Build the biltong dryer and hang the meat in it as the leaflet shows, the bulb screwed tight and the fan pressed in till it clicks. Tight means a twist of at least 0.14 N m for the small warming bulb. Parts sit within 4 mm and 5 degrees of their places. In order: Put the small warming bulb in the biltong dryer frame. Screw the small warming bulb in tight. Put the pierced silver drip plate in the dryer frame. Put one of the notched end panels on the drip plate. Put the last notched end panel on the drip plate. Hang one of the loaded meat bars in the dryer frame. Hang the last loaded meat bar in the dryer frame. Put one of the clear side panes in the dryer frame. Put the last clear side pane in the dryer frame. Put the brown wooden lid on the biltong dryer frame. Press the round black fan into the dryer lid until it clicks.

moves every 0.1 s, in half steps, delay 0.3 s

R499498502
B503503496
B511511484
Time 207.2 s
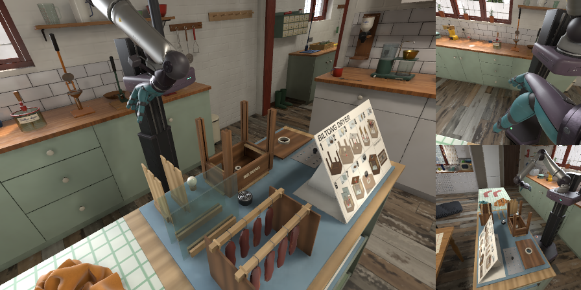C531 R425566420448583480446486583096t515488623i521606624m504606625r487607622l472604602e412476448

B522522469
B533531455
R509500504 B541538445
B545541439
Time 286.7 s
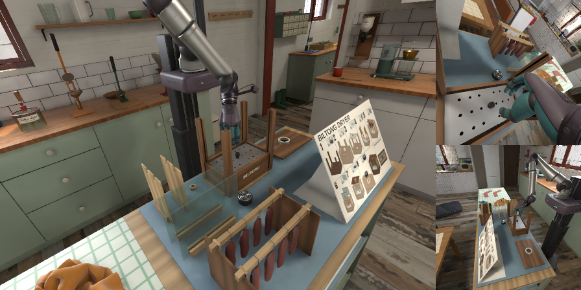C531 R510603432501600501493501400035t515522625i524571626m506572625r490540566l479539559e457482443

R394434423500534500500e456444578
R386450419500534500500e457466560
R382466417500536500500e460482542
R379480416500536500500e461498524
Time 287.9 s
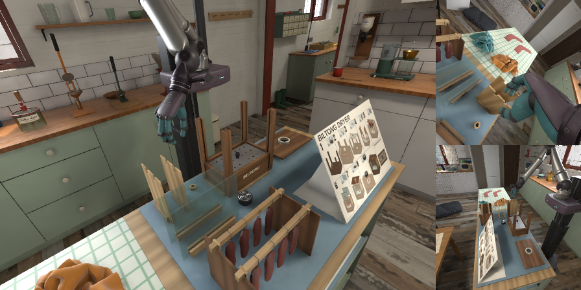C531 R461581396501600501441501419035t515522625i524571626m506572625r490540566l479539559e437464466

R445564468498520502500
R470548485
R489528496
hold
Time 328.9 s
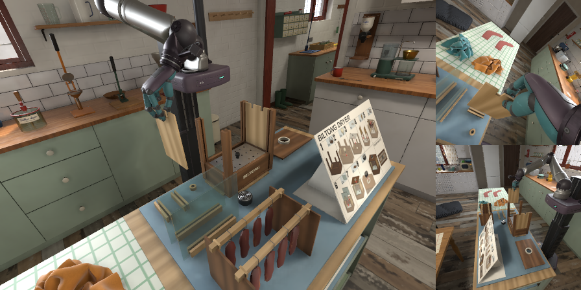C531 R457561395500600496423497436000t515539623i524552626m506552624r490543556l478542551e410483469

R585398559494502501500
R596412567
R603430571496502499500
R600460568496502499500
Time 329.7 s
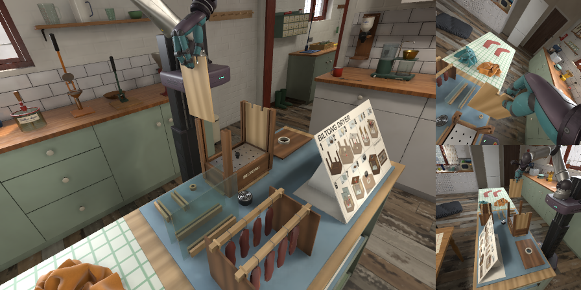C531 R483529413500599490422493438000t515539623i524552626m506552624r490543556l478542551e424465476

hold
hold
hold
hold
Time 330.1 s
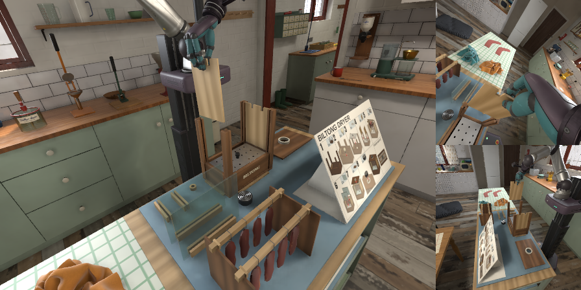C531 R489532417499599489422492438000t515539623i524552626m506552624r490543556l478542551e429463474

hold
hold
hold
R498498502
hold
hold
R498500502
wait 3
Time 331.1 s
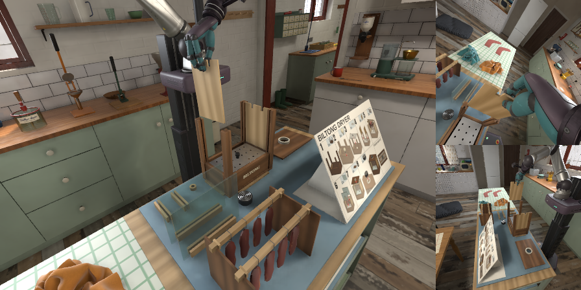C531 R489533417500599489422493438000t515539623i524552626m506552624r490543556l478542551e429463473

R500500500
R498502500
R498504500
R498504500
hold
R500508502t507539477m498482489e497508491
R500512502
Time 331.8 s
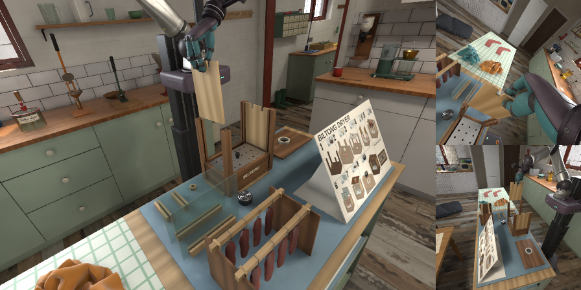C531 R488533417500599489422493438000t515539623i524552626m506552624r490543556l478542551e429463473

R500518502
R500518502
hold
hold
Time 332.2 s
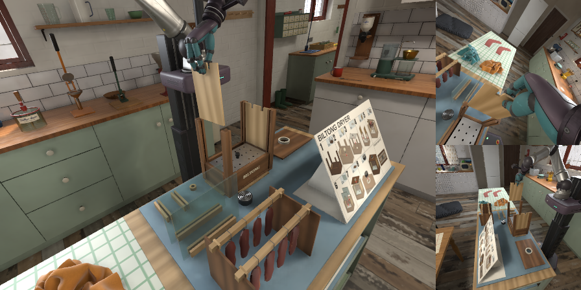C531 R488535416500599489422493438000t515539624i524552626m506552624r490543556l478542551e428464472

R498502502
hold
hold
hold
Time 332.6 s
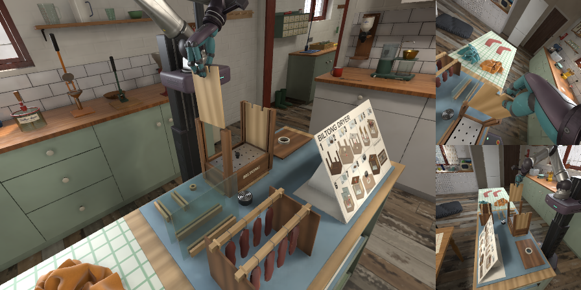C531 R488537416500599489422493438000t515539624i524552626m506552624r490543556l478542551e429465471

hold
R499498504
R499500504
R499500504502500500500t506539477i493475486
R499502504
R499502504502500502500
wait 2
R499502504
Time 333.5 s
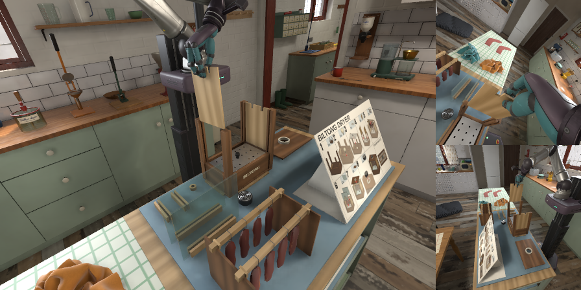C531 R488538417500599489422493438000t515539624i524551626m506552624r490543556l478542551e428465471

hold
R499504504
R500504502
R500504502
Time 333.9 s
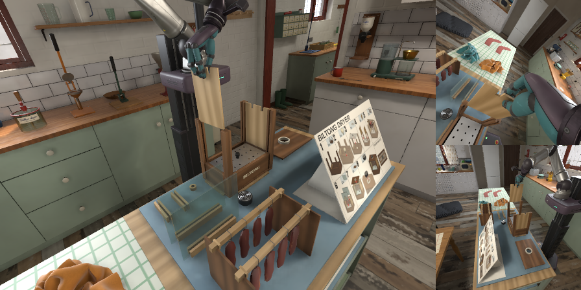C531 R488538417499599490422492438000t515538624i524551626m506552624r490543556l478542551e429465471

hold
hold
hold
hold
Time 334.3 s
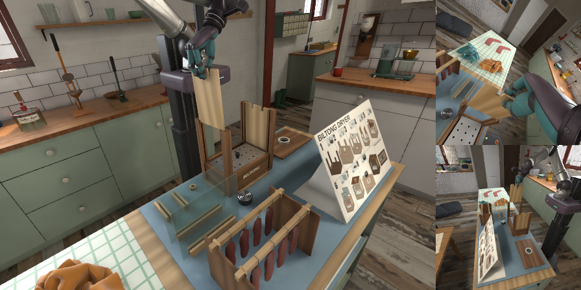C531 R488539417499599490422492438000t515538624i524551626m506552624r490543556l478542551e429465470

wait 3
R502506498504500503500
R505512493505500505500
R510524490507500505500
R510534490507500505500
R507556493
R503576496
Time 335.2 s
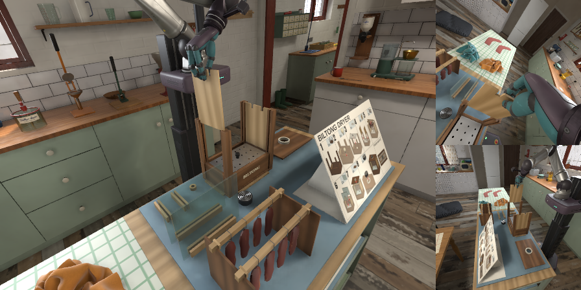C531 R488540416498600491422492438000t515538624i524551626m506552624r490543556l478542551e430466469

R500592500
R500598502t506539478m499483490e511544447
R499602504500500500500e512550445
R499602504e514554446
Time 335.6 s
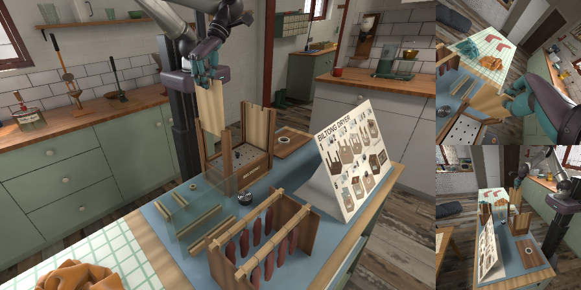C531 R490546415495600494422493438000t515538624i524551626m506552624r490543556l478542551e433468463

R499602504e515554448
R499600504e517556450
R499594504
R499586504
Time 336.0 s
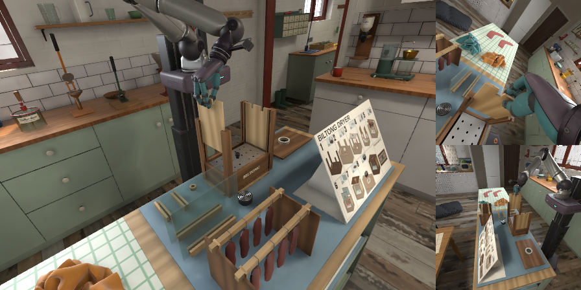C531 R490563415495600494422493438000t514538624i524551626m505552624r490543556l478542551e435475455

R499568504
R499548504
R498526502
hold
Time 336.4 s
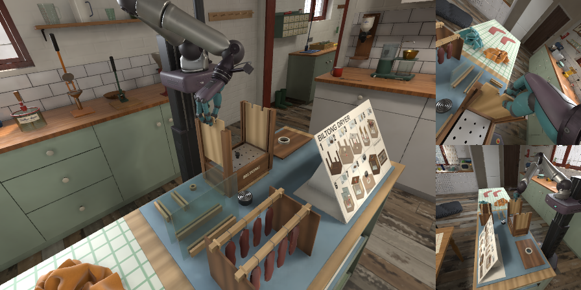C531 R490579415495600494422493438000t514538624i524551626m505552624r490543556l478542551e438484448

hold
Ri492475486m500484491
hold
hold
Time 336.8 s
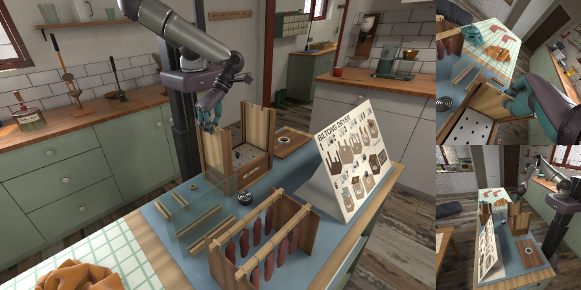C531 R490585415495600494422493438000t514538624i524551626m505552624r490543556l478542551e439487445

hold
R500502502t504531485i494481491m499487493
Rt501511497i498494498m499496498
Rt500499500i500501500m501501500
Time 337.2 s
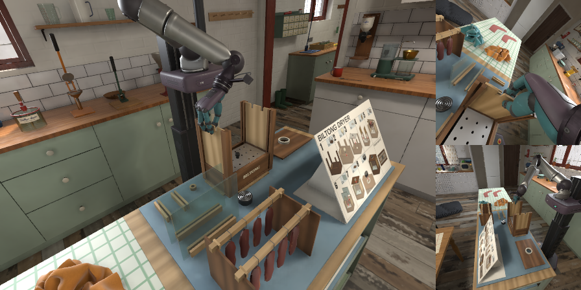C531 R490585415495600494422493438000t515538624i525551626m506552624r490543556l478542551e439487445

Rt501497500i501503500m503503500
Rt501496500i501508501m501505500
Rt500493499i501514500m501509500r500498504l500499504
R500498502t500495500i499509499m501507501r500499504l500499503
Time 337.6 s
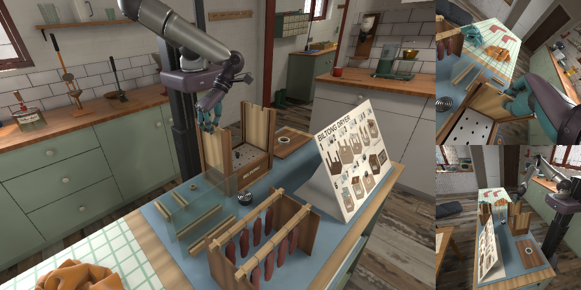C531 R490585415495600494422493438001t514537624i524552626m505553625r490543556l478542551e439487445

Rt500498500i499503499r500498507l501498506
Rt500501501r500500504l500499503
Rr500500503l500500503
R500496502r500500502l500500502
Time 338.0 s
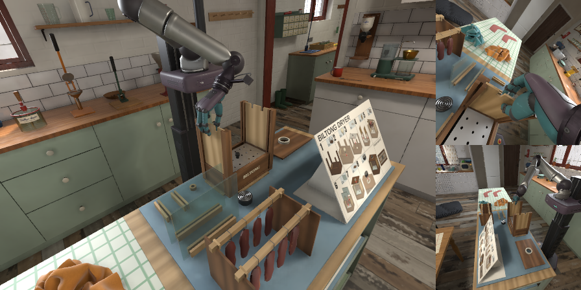C531 R490585415495600494422493438017t515530624i524564626m507562625r490542559l478541554e439488445

R500482502r500500502
R500464502
R499438504r500500502l501500501e487466526
R499416504r500499501e483456538
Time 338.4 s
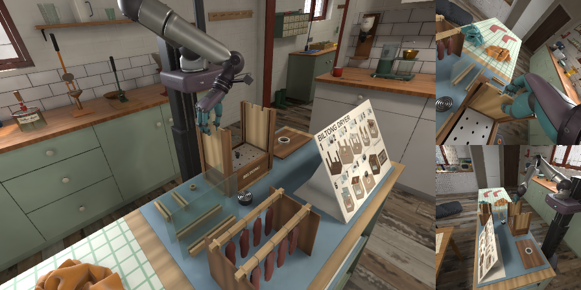C531 R490585415495600494422493438016t515531625i524562626m507562625r490541564l478540558e439487445

R497398504r500499501e482446548
R499392504e483442552
R500404502e486450546
R500426502
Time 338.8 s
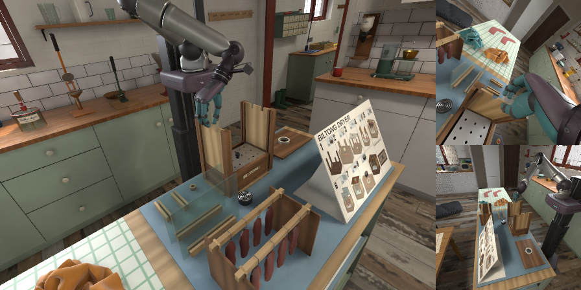C531 R490578415495600494422493438015t515531625i524562626m507562625r490541565l479540559e437483448

R500454502
hold
hold
hold
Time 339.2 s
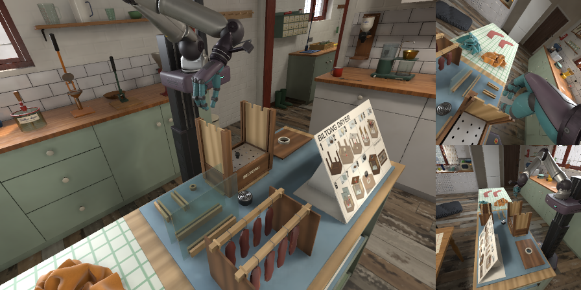C531 R490561415495600494422493438015t515531625i524562626m507562625r490540566l479540559e435475456

hold
B500499500
B500495500
B499486500
B499475500
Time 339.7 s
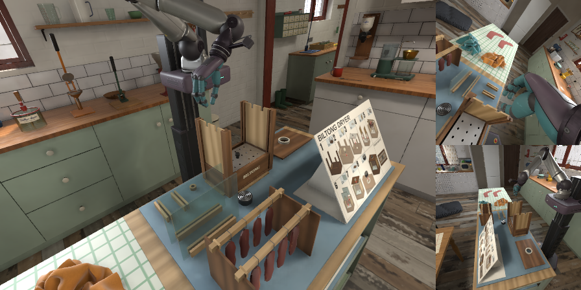C531 R490560415495600494422493438015t515531625i524562626m507562625r490540566l479540559e435473457

B499464500
B499455500
B498447500
B498441500
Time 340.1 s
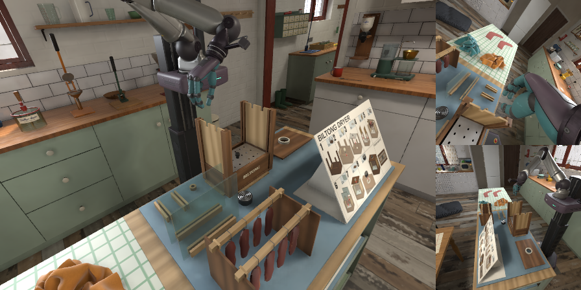C531 R485559411495600494422492438015t515531625i524562626m507562625r490540566l479540559e431473454

B498435500
B498432500
B497429500
B497429499
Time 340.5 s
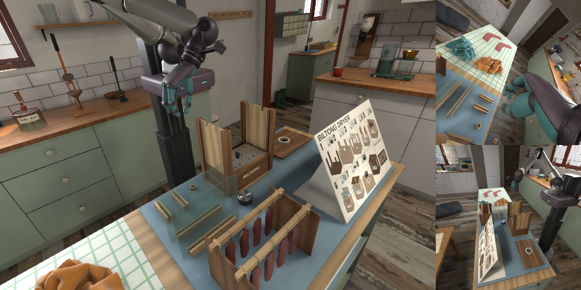C531 R470560399495600494422492438015t515531625i524562626m507562625r490540566l479540559e414473441

B497430499
B498434500
B498438500
B498444500
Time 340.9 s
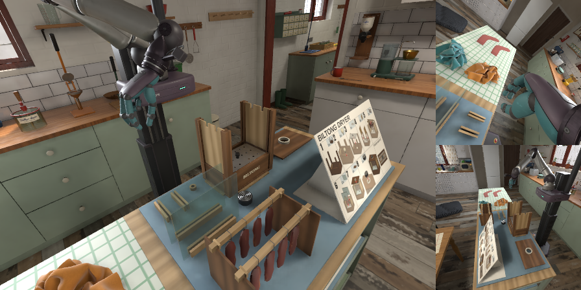C531 R447560380495600494422493438015t515531625i524562626m507562625r490540566l479540559e392473423

B498451500
B499460500
B499470500
B499480500
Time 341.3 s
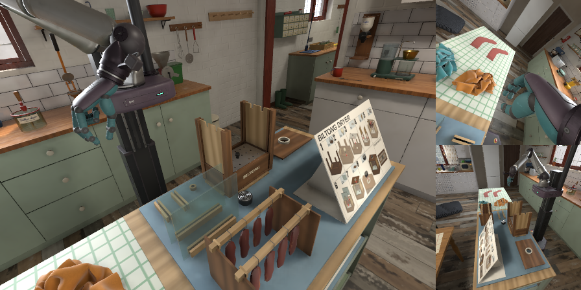C531 R424560362495600494422493438015t515531625i524562626m507562625r490540566l479540559e372473407

B500490500
hold
hold
hold
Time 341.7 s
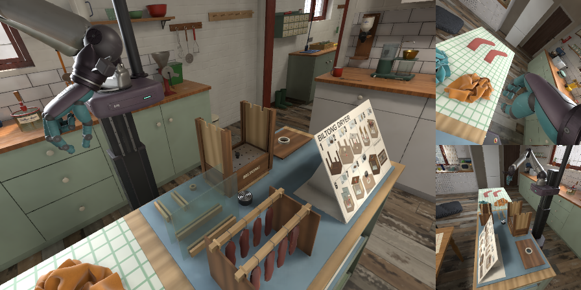C531 R416560355495600494422493438015t515531625i524562626m507562625r490540566l479540559e361473398

hold
R514498500498494500500t500497500i500503500m500503500
R535498498496486499500t500489500i500511500m500511500
R568500495494474501500
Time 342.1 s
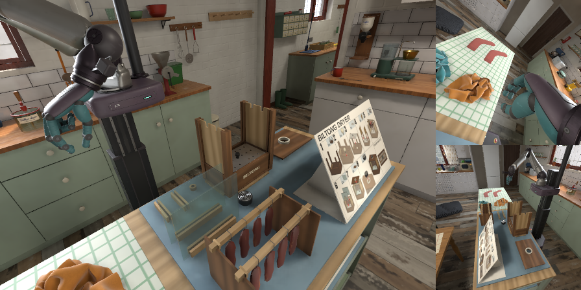C531 R416560355495600494422493438015t515531625i524562626m507562625r490540566l479540559e361473398

R593500492492464501500
R614502487491456503500
R624502485489452502500e568518459
R628504486489450502500e568522459
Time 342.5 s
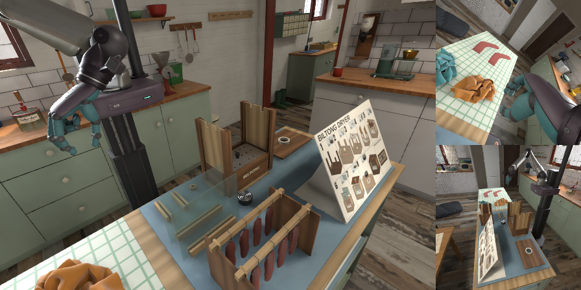C531 R422560354496600492428491432034t515522625i524572626m507572625r490540566l479540559e363473396

R630506486488448500500e568524461
R630506486488448500500e567524465
R630508486488448500500e566524469
R630512488488448500500e566528471
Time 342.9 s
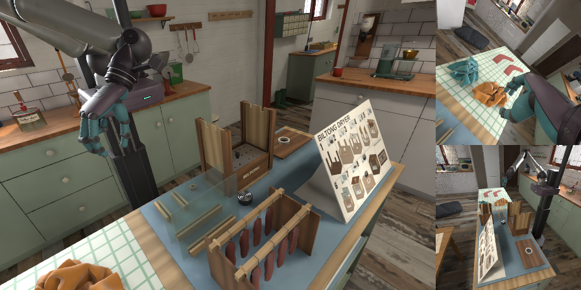C531 R441560351497599486447487416037t515521625i524573626m507573625r490540566l479540559e374476390

R630514486488448500500e566530473
R628516485488448500500e563534474
R626520485488448500500e561536476
R626524485488448500500e561540476
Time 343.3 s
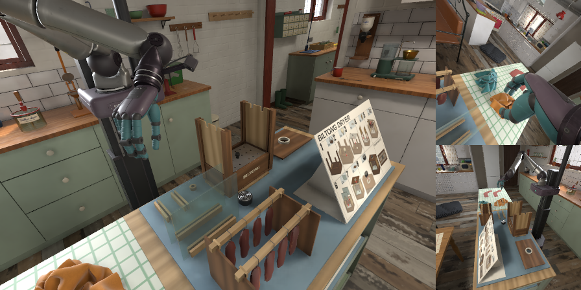C531 R462562349501598480473481406037t515521625i524573626m507573625r490540566l479540559e384480385

R624530485488448500500e559544478
R622538484488448500500e559550478
R618548486488448500500e555556477
R610560484490448500500
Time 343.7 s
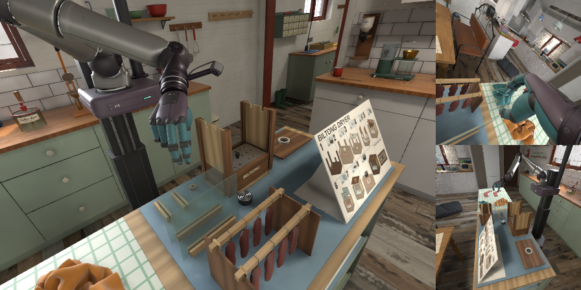C531 R483565346507597475500475403037t515521625i524573626m507573625r490540566l479540559e394485381

R602572487490448500500
R587588489490448500500
R571602490488448500500e528584476
R550612492488450500500e512590476
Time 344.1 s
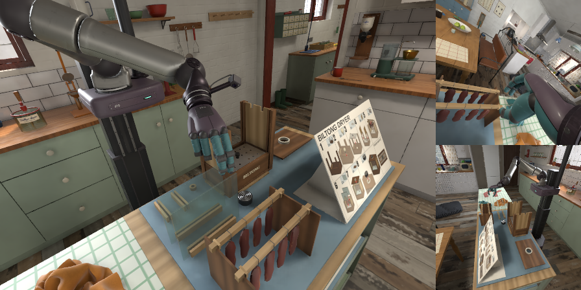C531 R502573343513595472527470409037t515521625i524573626m507573625r490540566l479540559e403493377

R529614495490454500500e500590478
R514598498492464499500e491578482
R504578501494476499500e494566487
R498548502
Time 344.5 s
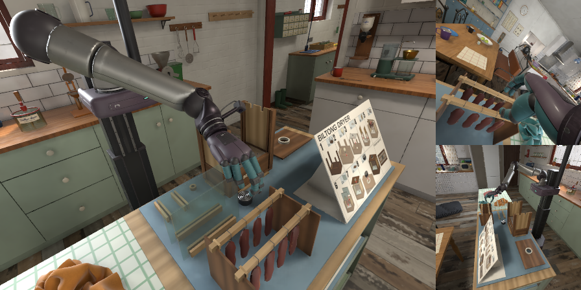C531 R514588342520594471551465421037t515521625i524573626m507573625r490540566l479540559e409504374

hold
hold
hold
hold
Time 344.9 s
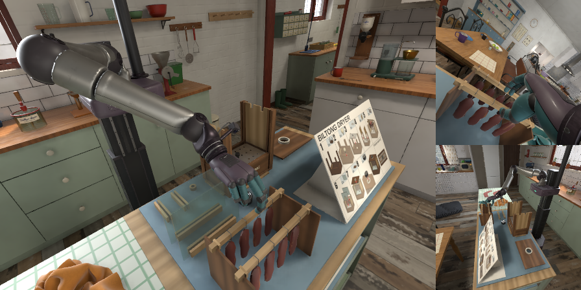C531 R515600342524593472561463430037t515521625i524573626m507573625r490540566l479540559e408515372

hold
R496510497t500507500i500494500m499495500
R492522497
R490534496i500494500m500495500
R492536497t500505500i500494500m500495500
R494532499t500505500i500494500m500495500
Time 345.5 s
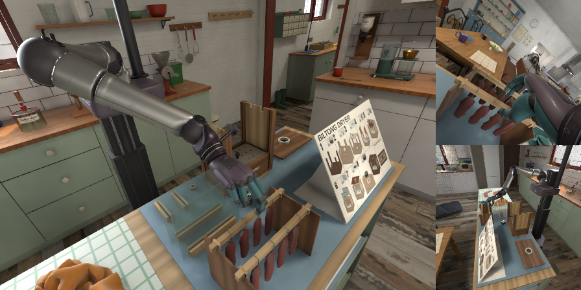C531 R515601341525593472561462430035t515522625i524572626m507572625r490540566l479540559e408516372

R496526499t500505500i500494500m500495500
Rt500505500i500494500m500495500
R498508502t500505500m500495500
Rt500505500i499499500m500495500
